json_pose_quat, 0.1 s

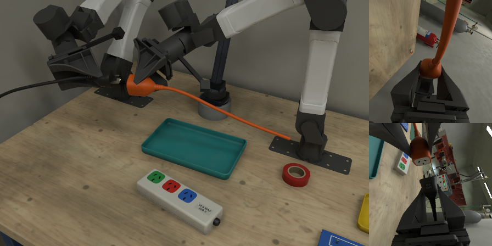R 300 -152 209, 55 81 -22, 29 6 95, 31. L 275 -60 201, 89 -36 -27, 32 10 94, 41. Camera 803 344 566, -72 -40 -57, -49 87 0
{"right": {"position": [0.300, -0.152, 0.209], "rotation": [0.118, 0.306, 0.717, 0.615], "gripper": 0.031}, "left": {"position": [0.275, -0.060, 0.201], "rotation": [0.536, 0.609, 0.512, 0.283], "gripper": 0.041}}

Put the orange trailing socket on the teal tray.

{"right": {"position": [0.300, -0.150, 0.208], "gripper": 0.021}, "left": {"rotation": [0.536, 0.608, 0.513, 0.282], "gripper": 0.031}}
